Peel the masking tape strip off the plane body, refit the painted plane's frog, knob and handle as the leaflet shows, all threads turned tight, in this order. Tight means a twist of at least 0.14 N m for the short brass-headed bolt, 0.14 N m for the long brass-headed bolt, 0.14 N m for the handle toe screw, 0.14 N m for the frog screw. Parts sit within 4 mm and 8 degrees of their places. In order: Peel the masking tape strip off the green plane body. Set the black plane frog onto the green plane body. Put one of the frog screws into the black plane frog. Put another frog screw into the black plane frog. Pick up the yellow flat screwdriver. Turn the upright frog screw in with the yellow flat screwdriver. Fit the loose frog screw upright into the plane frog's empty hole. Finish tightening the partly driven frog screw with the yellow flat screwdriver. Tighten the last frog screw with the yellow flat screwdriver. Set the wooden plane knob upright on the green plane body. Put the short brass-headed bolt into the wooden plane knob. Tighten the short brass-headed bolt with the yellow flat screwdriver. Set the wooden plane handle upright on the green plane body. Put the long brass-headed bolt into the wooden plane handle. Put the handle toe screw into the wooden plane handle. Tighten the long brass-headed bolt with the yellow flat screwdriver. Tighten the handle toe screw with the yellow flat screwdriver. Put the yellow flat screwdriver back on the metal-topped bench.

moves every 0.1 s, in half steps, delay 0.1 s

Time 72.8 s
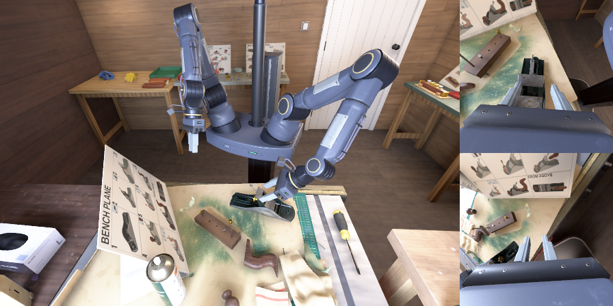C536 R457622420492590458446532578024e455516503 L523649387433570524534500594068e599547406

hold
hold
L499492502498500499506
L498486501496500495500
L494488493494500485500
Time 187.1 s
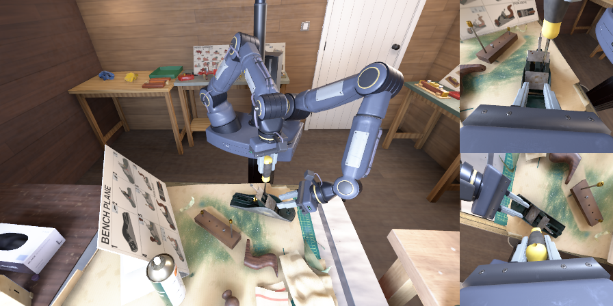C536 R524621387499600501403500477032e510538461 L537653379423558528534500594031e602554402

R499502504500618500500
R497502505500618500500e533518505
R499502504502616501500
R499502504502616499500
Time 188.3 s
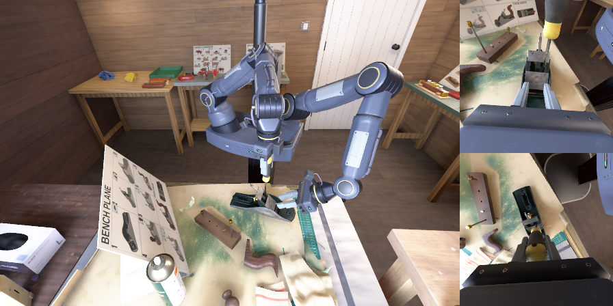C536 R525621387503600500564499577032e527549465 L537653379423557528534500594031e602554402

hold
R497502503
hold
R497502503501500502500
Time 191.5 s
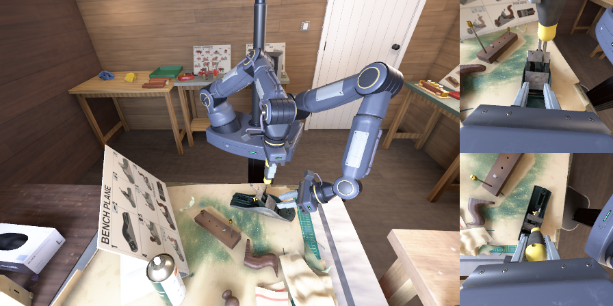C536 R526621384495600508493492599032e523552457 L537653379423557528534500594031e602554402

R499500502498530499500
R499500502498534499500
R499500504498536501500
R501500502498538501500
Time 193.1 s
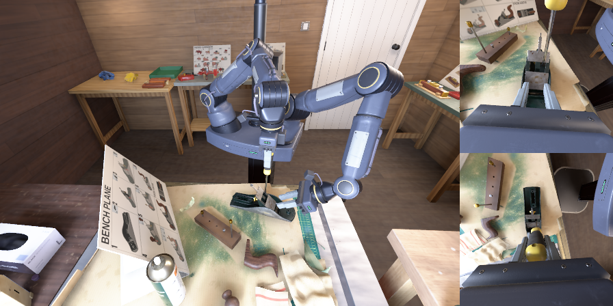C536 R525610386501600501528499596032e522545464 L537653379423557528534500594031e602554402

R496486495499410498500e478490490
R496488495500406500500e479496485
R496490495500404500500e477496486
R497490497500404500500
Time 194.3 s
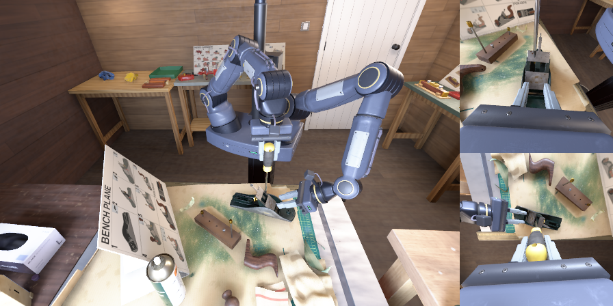C536 R524604381500600502400500495032e509540457 L537653379423557528534500594031e602554402

R499498504
hold
hold
hold
R501502502500460500500
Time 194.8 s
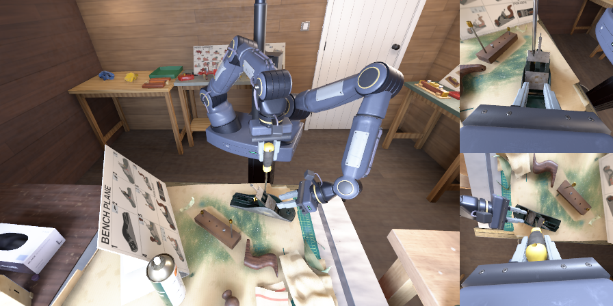C536 R523603381500600502400500491032e508540457 L537653379423557528534500594031e602554402

R501504502500420500500
R499504502500402500500
R497504503499398498500
R497506503499398498500
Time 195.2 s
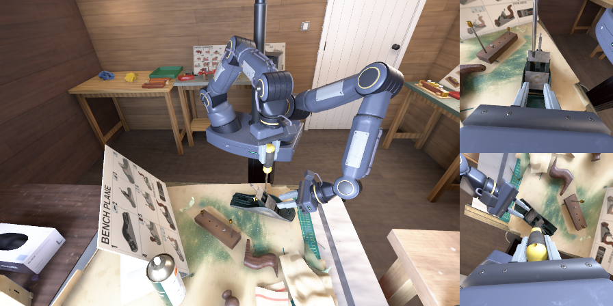C536 R524604381499600502414500449032e506540456 L537653379423557528534500594031e602554402

R499506502498400501500e489498497
R499506502498398501500
R501504504500406500500
R499502502500438500500
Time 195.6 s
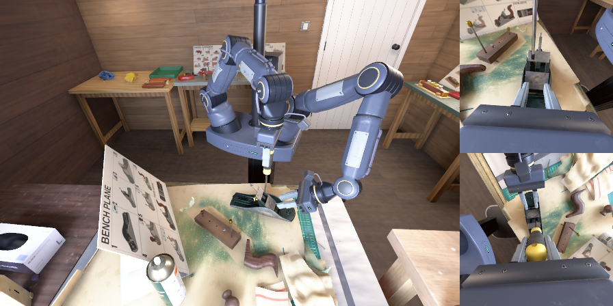C536 R524606380498600500469500405032e502539455 L537653379423557528534500594031e602554403

R499500502
R499498504500496500500
hold
R499498504500492500500
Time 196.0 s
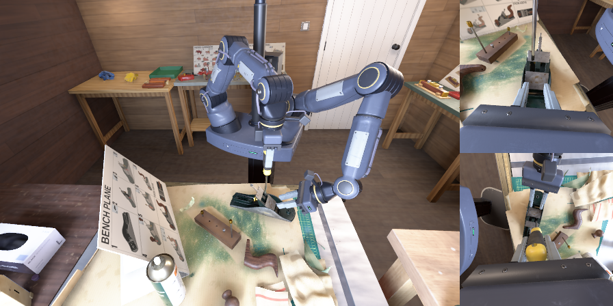C536 R524607381498600500496500400032e500538455 L537653379423557528534500594031e602554403

R499500502500460500500
R499504502500424500500
R499506502499402498500e484498494
R499506502499398498500
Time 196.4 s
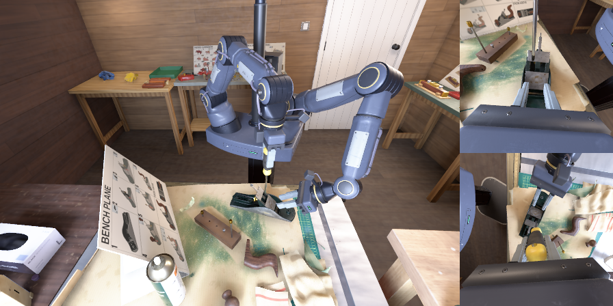C536 R524607381498600500523501403032e499538454 L537653379423557528534500594031e602554403

R499504504498400501500
R501504504498398501500
R499504504500398500500
R499504502500404500500
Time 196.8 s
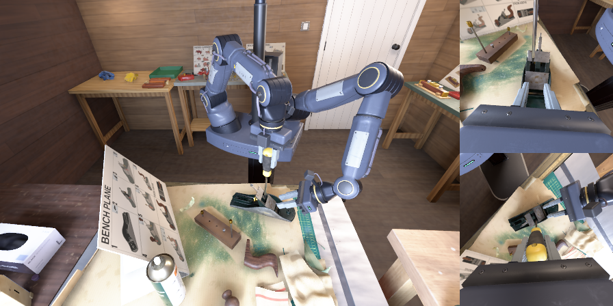C536 R524609381499600498582500442032e494537453 L537653379423557528534500594031e602554403

R499502502499438498500
hold
R499498502500496500500
hold
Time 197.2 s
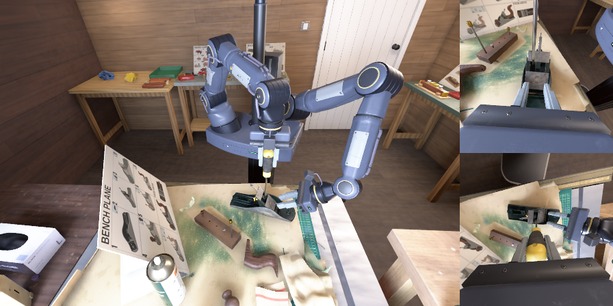C536 R524609380500600498599500484032e490537452 L537653379423557528534500594031e602554403

hold
R492514507498502501500
R484530511e499496504
R486542508e502500499
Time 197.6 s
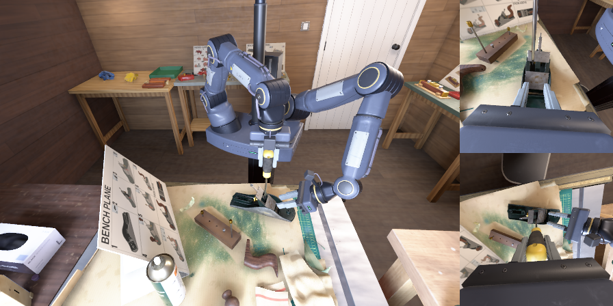C536 R523611381500600498599500484032e490537452 L537653379423557528534500594031e602554403

R495544506
R499530502
hold
R499498502
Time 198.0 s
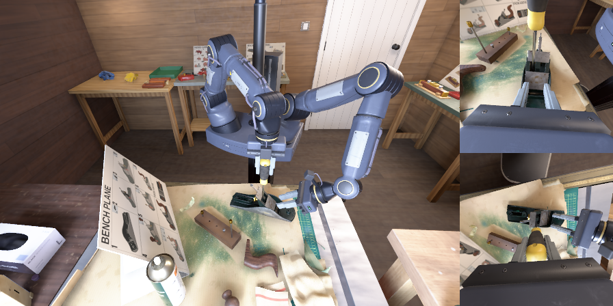C536 R522619381499600498599500484032e491538451 L537653379423557528534500594031e602554402

hold
hold
R499500504
R499502502
R499504502
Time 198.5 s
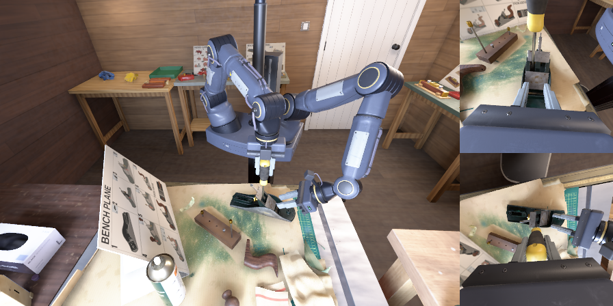C536 R522619381499600498599500484032e491538451 L537653379423557528534500594031e602554402

R499504502
R499506504
R499498502
hold
hold
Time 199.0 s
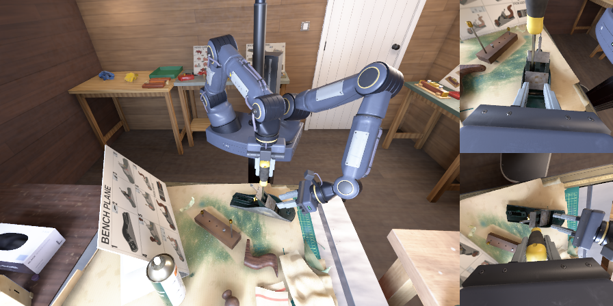C536 R522620381499600497599500484032e491538451 L537653379423557528534500594031e602554402

hold
hold
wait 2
R499500502500510500500
R499500502500548500500
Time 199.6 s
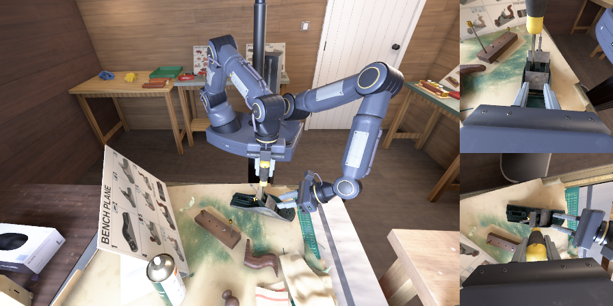C536 R522620381499600497599500484032e491538451 L537653379423557528534500594031e602554402

R499500504500590500500
R499500504500610500500
R499500504500616500500e540506507
R501500504500616500500
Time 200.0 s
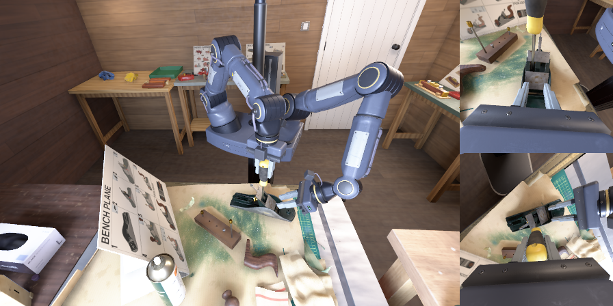C536 R521620381499600498577500436032e494538452 L537653379423557528534500594031e602554402

R501500504499618502500
R501502504501616502500
R499502502500616500500
R499502502500618500500e532514503
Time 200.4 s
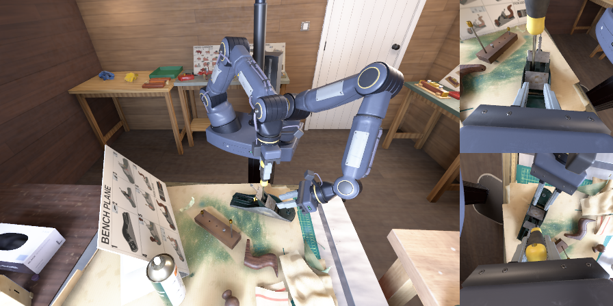C536 R522620381497600500505500400032e501539454 L537653379423557528534500594031e602554402

R499502504500616500500
R499502504501616502500
R499502504501618502500
R499502502501616502500e530518502
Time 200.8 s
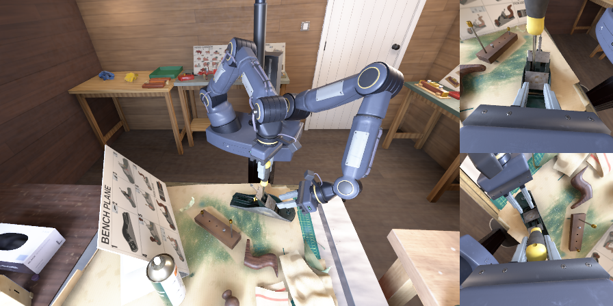C536 R522620381499600502429500430032e507541455 L537653379423557528534500594031e602554402

R499502502500616500500
R499502502500616500500
R499502502501618502500
R499502502500616500500e528518502
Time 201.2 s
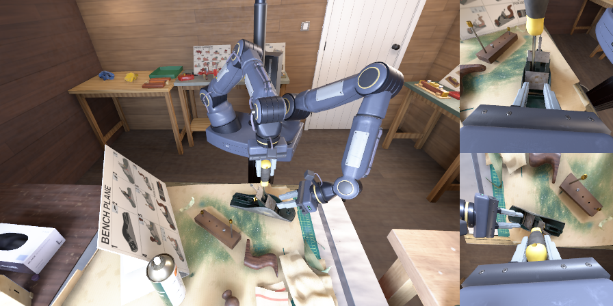C536 R522620381500600503400500505032e512544456 L537653379423557528534500594031e602554402

R499502502500618500500
R499502502500616500500
R499502502500618500500
R497502503500616500500e526518503
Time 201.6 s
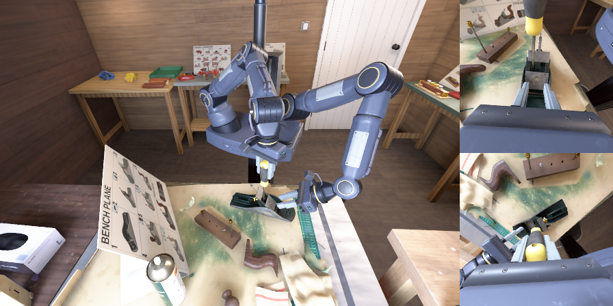C536 R522620381502600501436500577032e517546457 L537653379423557528534500594031e602554402

R497502503500618500500
R497502503500616500500
R497502503500616500500e526520503
R497502503500616500500
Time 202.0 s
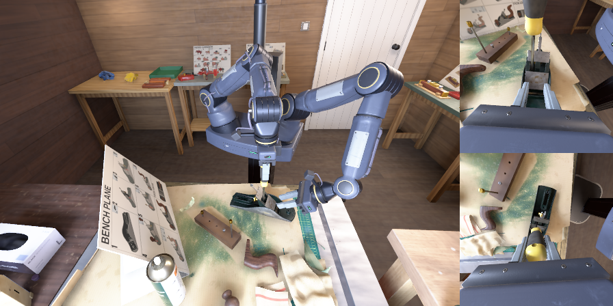C536 R522620381503600499514500599032e522549459 L537653379423557528534500594031e602554402

R497502503500608500500
R499502502500570500500
R499502502500530500500
hold
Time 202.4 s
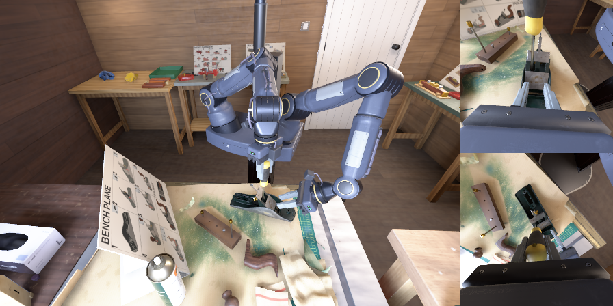C536 R522620381502600498575500566032e526552460 L537653379423557528534500594031e602554402

hold
R499498502
R499494502500492500500
R499494504500452500500e493496498
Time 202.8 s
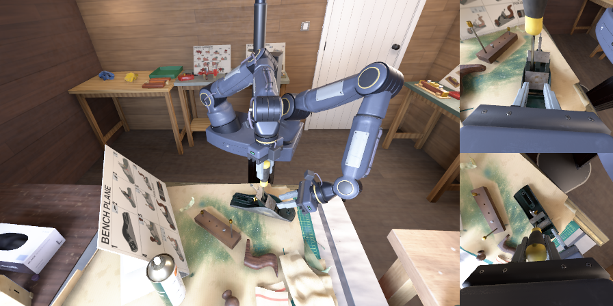C536 R522620381501600498576500564032e526553460 L537653379423557528534500594031e602554402

R499494504499410498500
R499498504499388498500
R499496502500384500500e476486490
R501498502500384500500
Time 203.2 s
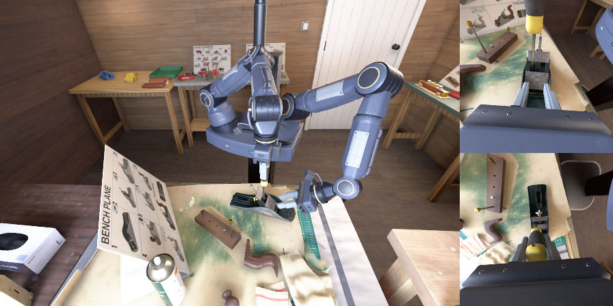C536 R522620381503600499524500597032e523550459 L537653379423557528534500594031e602554402

R501498504500386500500
R499498504500382500500
R499498504500382500500e479490492
R499496504499384498500
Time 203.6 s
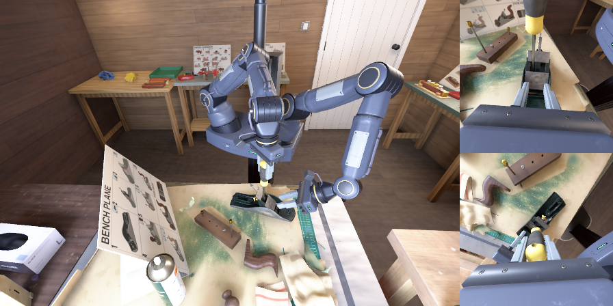C536 R522620381502600502445500583032e518547458 L537653379423557528534500594031e602554402

R499498504500384500500
R499498504500386500500e479492494
R499498504500384500500
R497498505500382500500
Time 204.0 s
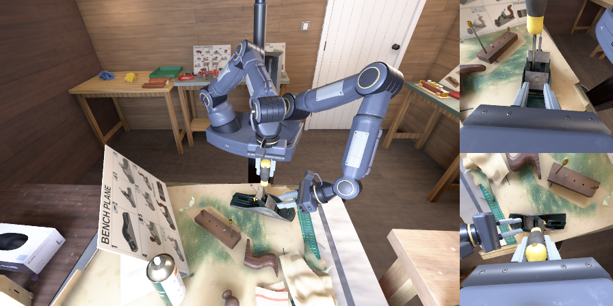C536 R522620381500600503401500517032e513544456 L537653379423557528534500594031e602554402

R497498503500382500500e477492494
R497498503500382500500
R499498502500382500500
R499496504499382498500e476490497
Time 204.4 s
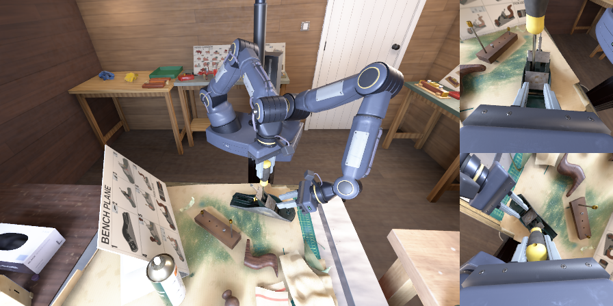C536 R522620381498600502422500437032e509542455 L537653379423557528534500594031e602554402

R497498505500384500500
R497498503500384500500
R496498501500382500500
R497498503500384500500e473492493
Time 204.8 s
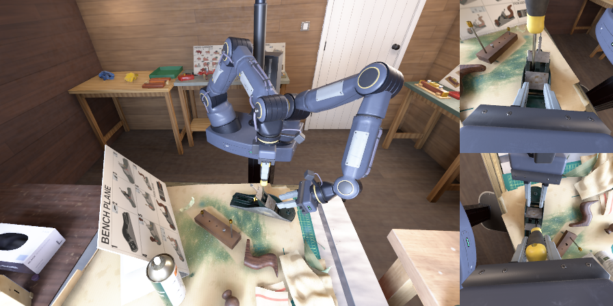C536 R522620381497600500494500400032e503540454 L537653379423557528534500594031e602554402

R499498502500386500500
R499498502500382500500
R499498502499382498500
R499498502499384498500e469498493
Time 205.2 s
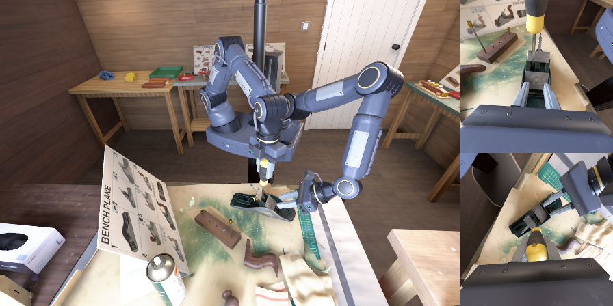C536 R522620381498600499570501429032e497538453 L537653379423557528534500594031e602554402

R498498501500392500500
R501502502500430500500
R499504502499480498500
R497504505500542500500
